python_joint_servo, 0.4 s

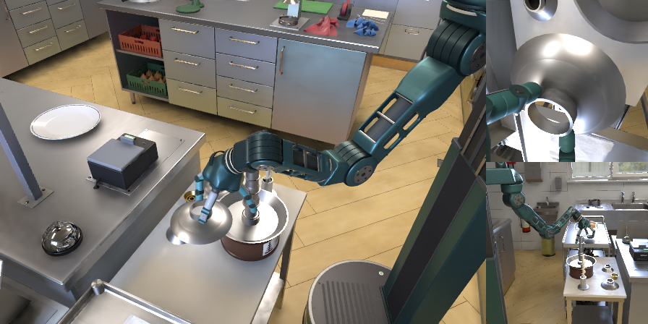R joints -28 35 86 -41 -86 -113, 619 195 249, 33 10 -94, -70 69 -17, 110, tips 0 -39 152, 99 57 134, -32 18 153. Torso joints 730. Base. Camera 503 794 881, 5 -78 -62, -100 -7 2
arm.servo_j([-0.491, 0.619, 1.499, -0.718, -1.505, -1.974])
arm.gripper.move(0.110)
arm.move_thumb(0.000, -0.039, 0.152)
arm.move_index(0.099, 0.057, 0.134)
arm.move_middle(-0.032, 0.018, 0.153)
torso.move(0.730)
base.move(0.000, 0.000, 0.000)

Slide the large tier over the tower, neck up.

arm.servo_j([-0.382, 0.610, 1.898, -0.503, -1.684, -2.391])
arm.gripper.move(0.095)
arm.move_thumb(0.000, -0.029, 0.150)
arm.move_middle(-0.020, 0.012, 0.150)
